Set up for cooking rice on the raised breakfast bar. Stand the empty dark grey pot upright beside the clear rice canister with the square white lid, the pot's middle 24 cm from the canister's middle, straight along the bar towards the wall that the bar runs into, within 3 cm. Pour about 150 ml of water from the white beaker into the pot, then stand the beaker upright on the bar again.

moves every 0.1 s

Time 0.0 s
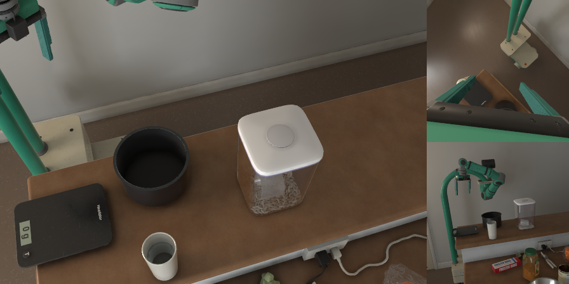C556 R395683417488599498558509581128e479658460

R500500500500500500493
R504501499499496500500
R511504498498491499494e510503505
R522508497497482499500e519504510
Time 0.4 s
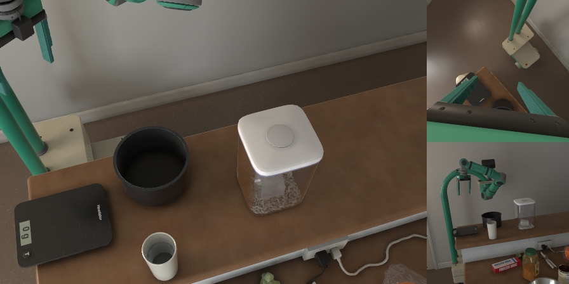C556 R399685416489599495550510586115e480658461

R532513493495472499493e529500521
R541516492492464501500e536496533
R546518491490460502494e539504532
R549518491490458504500e539513529
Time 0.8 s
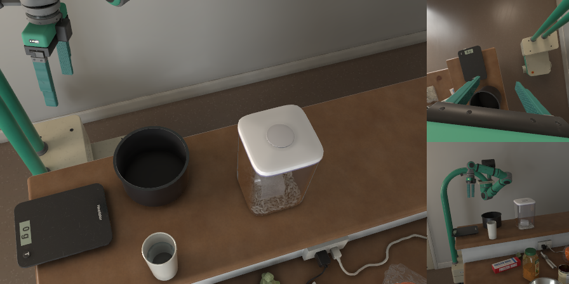C556 R414691413494598480505520598102e495659473

R549518490489457506493e537511533
R550519490488458508500e536509538
R550519491487459510494e535522530
R550519491487459512500e534529528
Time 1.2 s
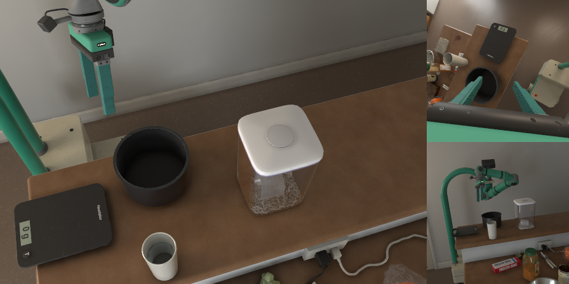C556 R439700408502591459438533571089e511666487

R549519491486460514493e531524533
R548519491485461516500e529523537
R548520491484463517493e527527536
R548521491483464519500e525532535
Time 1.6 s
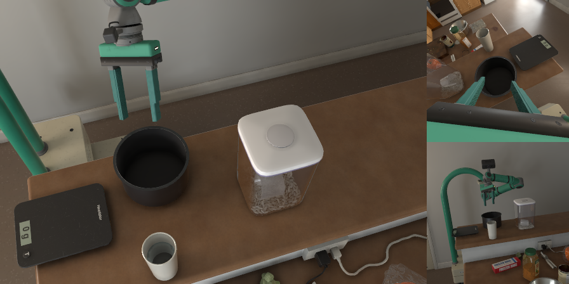C556 R460709404509581442404523516075e524678502

R548521491482465521494e523539533
R545520492483468521500
R540518493484472521493
R532514495486478517500
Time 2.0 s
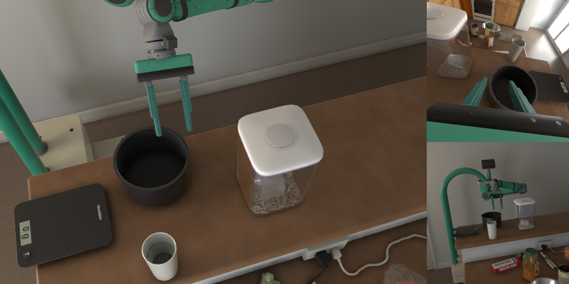C556 R479718401515568429405489470062e533696516

R522511496490485512500
R511506498495492506500
R505502499498497502500
hold
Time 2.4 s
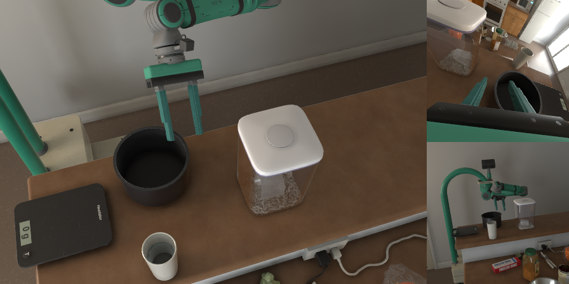C556 R483720400517564425410479461062e534704519

hold
R500501500
R500506497
R500513493
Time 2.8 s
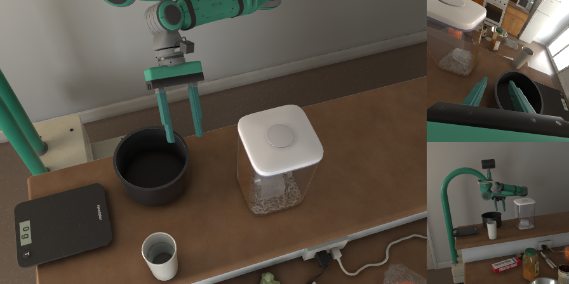C556 R483722399518564426410479461062e534705519

R500523488
R500531485
R500531486
R499526488
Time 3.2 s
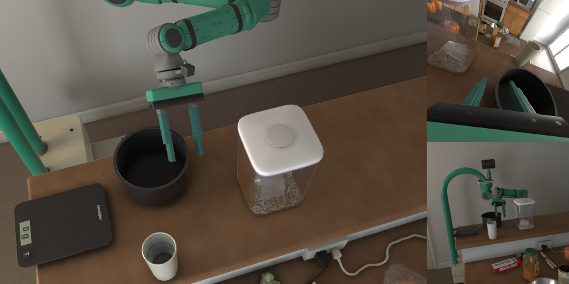C556 R483734393517564426410479461062e534712515

R499520491
R499515493
R500508497
hold
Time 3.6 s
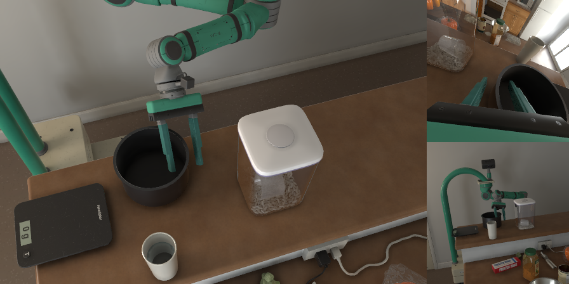C556 R483740391518564426410479461062e534717513

hold
R500499500500500500460
R500500500500500500460
R500500500500500500460
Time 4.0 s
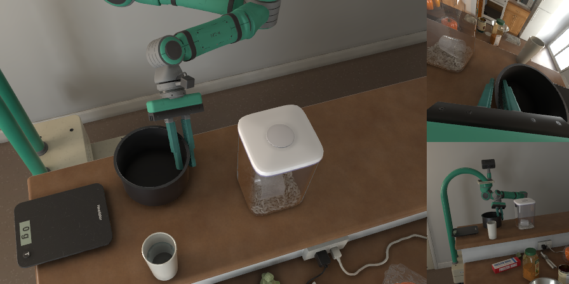C556 R483739391518564426410479461022e534717513

R500500500500500500478
hold
hold
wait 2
R500495500
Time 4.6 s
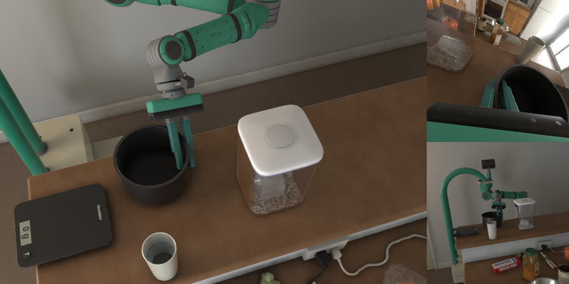C556 R483739391518565426410480461017e534717513

R500489500
R500483500
R500479500500500501500
R500481500
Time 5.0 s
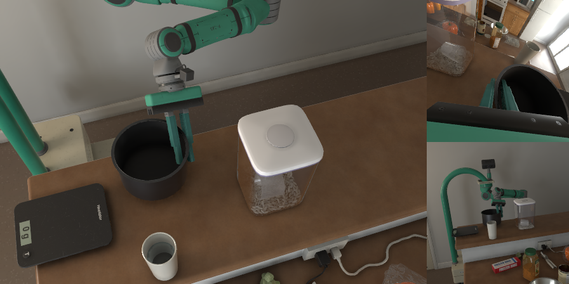C556 R483732390517565426410480461017e533713512

R500486500
R500492500
hold
hold
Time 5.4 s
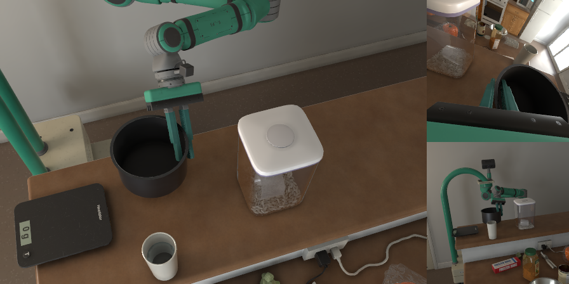C556 R483729390518565426410480461017e533710512

R505500506
R510499514500499501500
R518498523
R525498531500498500500
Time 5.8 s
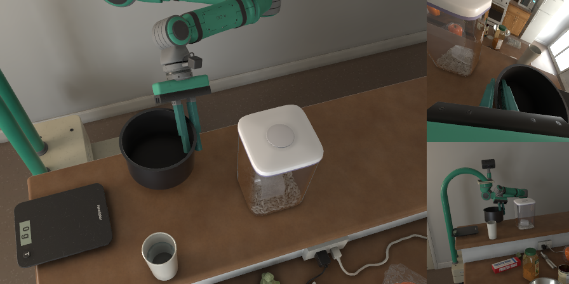C556 R489729398518565426411479460017e535711519

R532498537500497500500
R535498540500497501500
R537498541500497501500
R538497540500496500500
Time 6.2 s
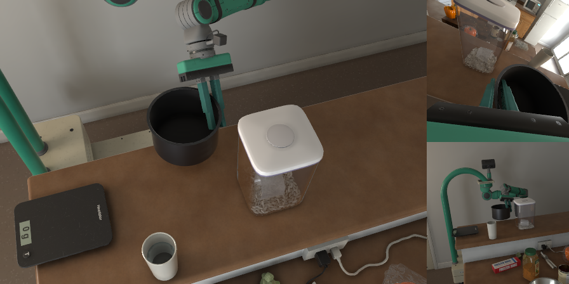C556 R502728413521564426412479457017e537716542

R539497538500496500500
R541497537500496501500
R543498535500496501500
R544498533500495500500
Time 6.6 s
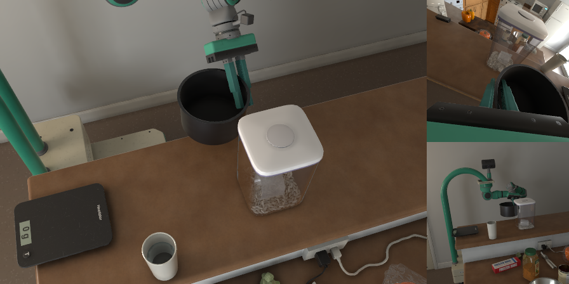C556 R522727431525564428415479451017e534720564

R546497531500495500500
R548497528500494500500
R550497524500494500500
R552497520500493500500
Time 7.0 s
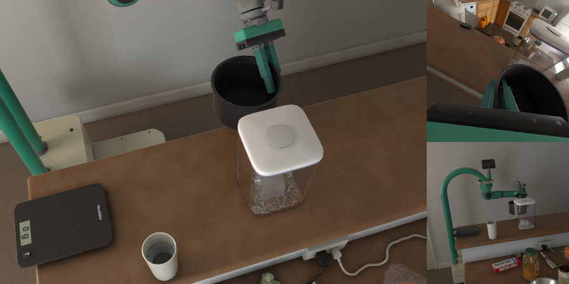C556 R544726443532565430420479444017e529723578

R554498515500493501500
R555498510500492500500
R555498505500491500500
R555498499500491500500
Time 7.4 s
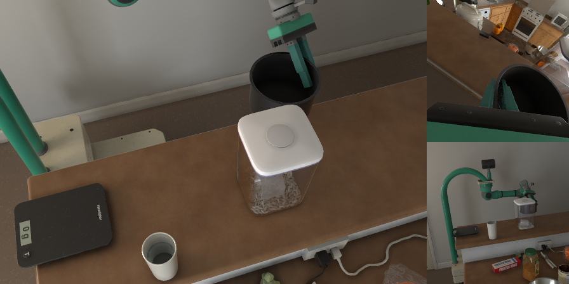C556 R568726447539565435427479435017e529723580

R554498491500491500500
R551499483499490500500
R547500474499489499500
R543501467500490499500
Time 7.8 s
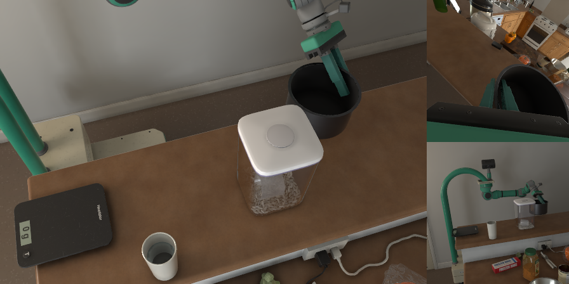C556 R590726438548565441437479425017e533719568

R539502461500490499500
R535504458499490500500
R529511458499491500500
R524516461499492499500
